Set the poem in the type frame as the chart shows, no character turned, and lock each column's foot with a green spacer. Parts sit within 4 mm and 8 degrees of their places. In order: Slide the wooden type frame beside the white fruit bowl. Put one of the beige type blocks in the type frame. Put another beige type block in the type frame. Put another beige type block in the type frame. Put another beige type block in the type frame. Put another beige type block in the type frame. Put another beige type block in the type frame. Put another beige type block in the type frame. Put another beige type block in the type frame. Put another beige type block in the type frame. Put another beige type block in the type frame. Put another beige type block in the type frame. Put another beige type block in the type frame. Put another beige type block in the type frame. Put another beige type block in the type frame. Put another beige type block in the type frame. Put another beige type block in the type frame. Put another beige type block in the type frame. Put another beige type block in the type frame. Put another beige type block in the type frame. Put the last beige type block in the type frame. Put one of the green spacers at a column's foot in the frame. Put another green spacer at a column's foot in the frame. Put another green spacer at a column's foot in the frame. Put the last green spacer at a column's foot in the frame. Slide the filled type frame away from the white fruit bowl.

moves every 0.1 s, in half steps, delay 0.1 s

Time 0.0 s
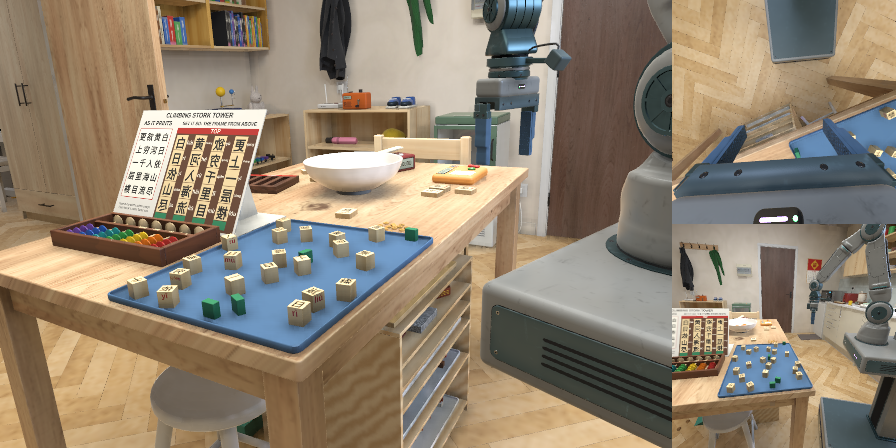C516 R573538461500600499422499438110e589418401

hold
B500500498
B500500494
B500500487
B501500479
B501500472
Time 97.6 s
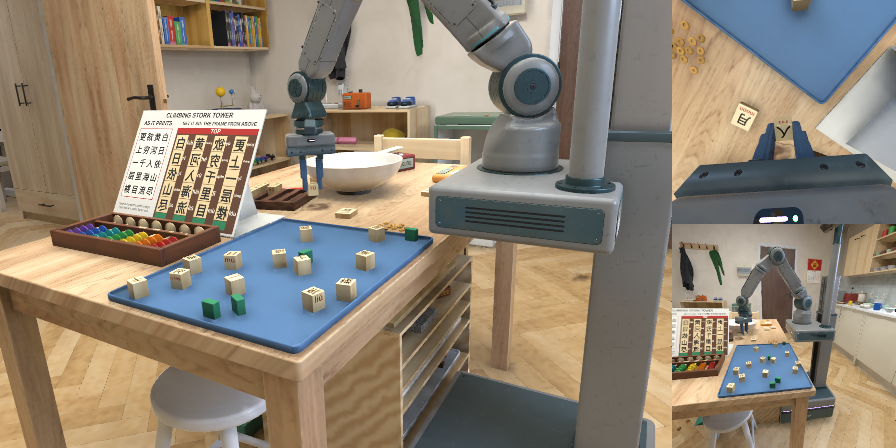C516 R487566548500600500401500486023e531438512

R453500623502530501500e460550547
R438500614500528500500e454562545
R425502607500528500500
R418502602501530503500
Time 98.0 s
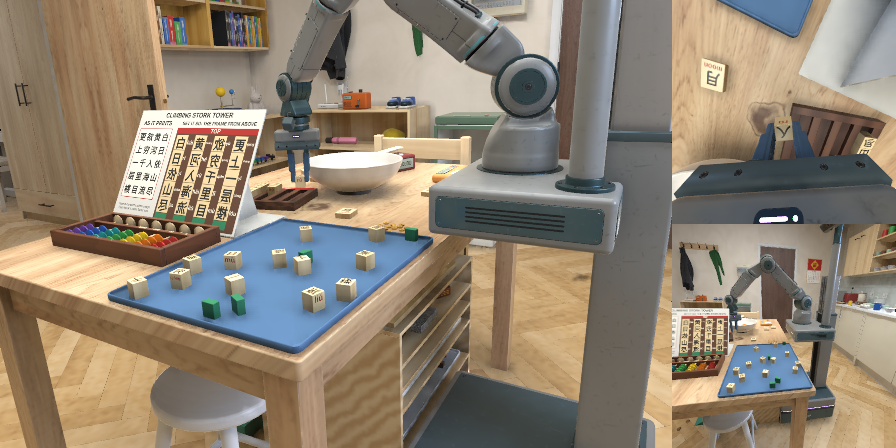C516 R476566573501600499400501508023e523449523

R415504593501528503500
R416508578501524503500
R429514560502520501500
R449516541502516501500
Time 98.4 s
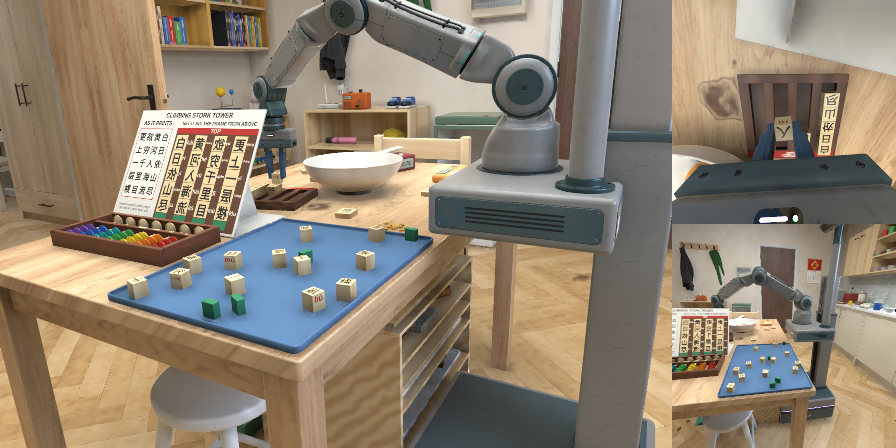C516 R457568592501600500404501528023e513471536

R470512523499510502500
R486506510
hold
hold
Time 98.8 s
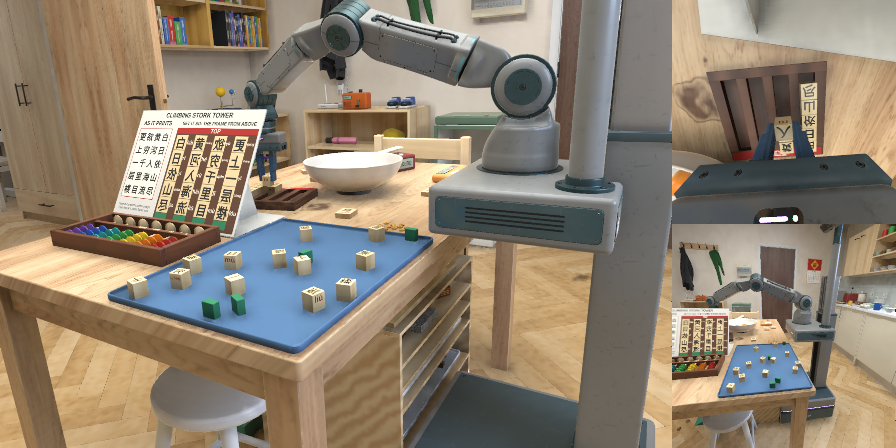C516 R453569596500600499405500532023e512477540

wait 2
R500512500
R500524500500502500500
R500534500
R500534500
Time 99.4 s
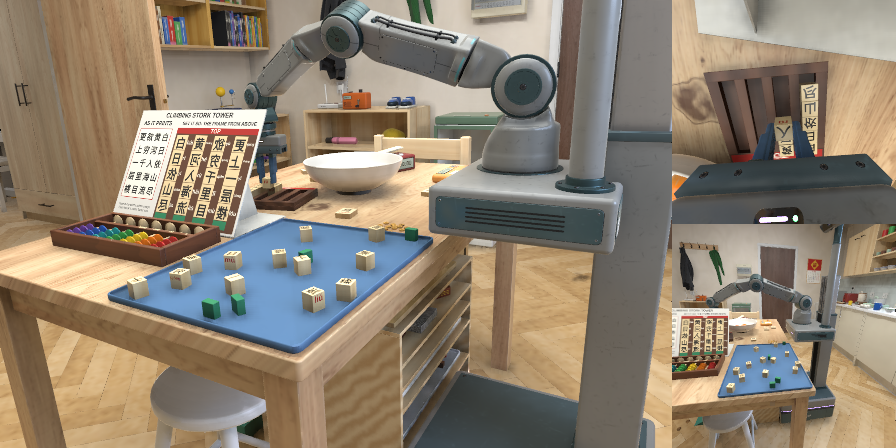C516 R453572595500600500406500533023e511479540

R501526503
R502512507
hold
R501502503
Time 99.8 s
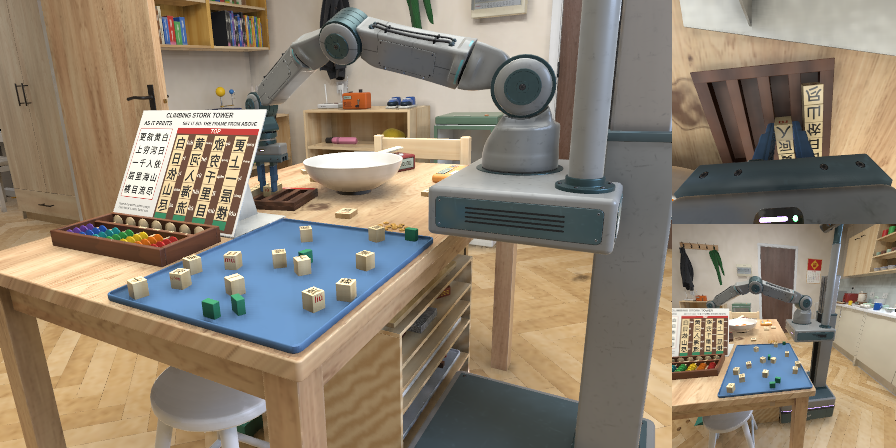C516 R454577596500600499406500533023e511481541

R500506500
R500510500
hold
hold
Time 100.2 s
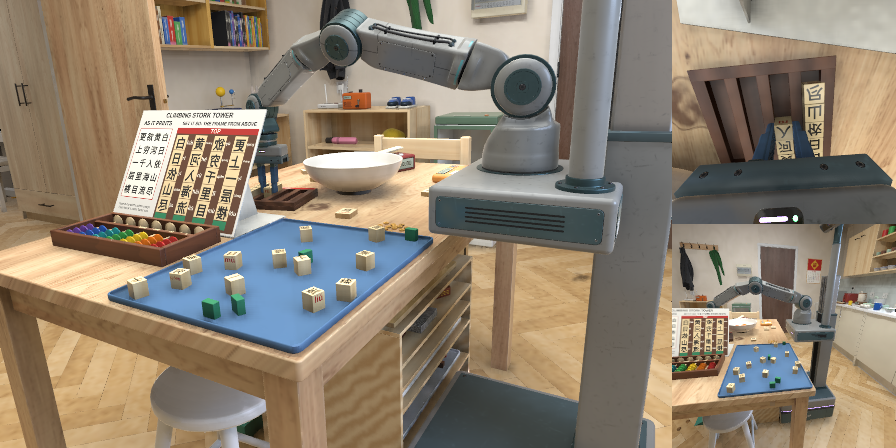C516 R454578596500600500406500533023e511482541

hold
R501502503500500500510
R501502503500500500508
hold
hold
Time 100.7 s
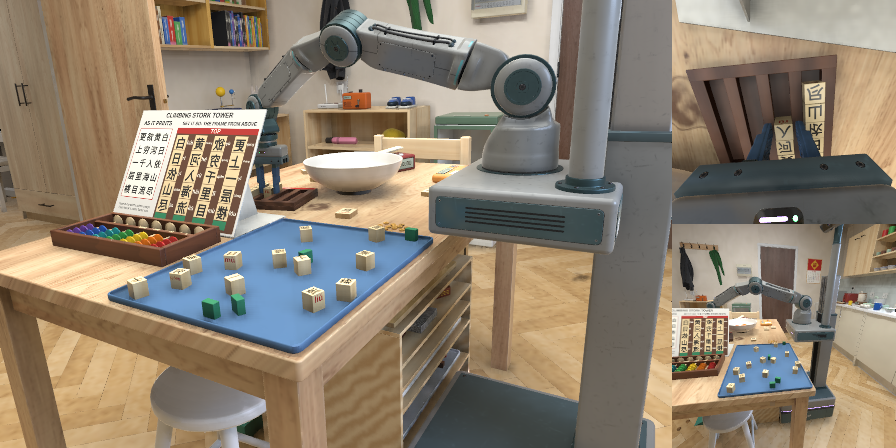C516 R454578597500600500406500533031e511482541

R501486498
R500464500
R506450494500498500500
R521454484500494500500
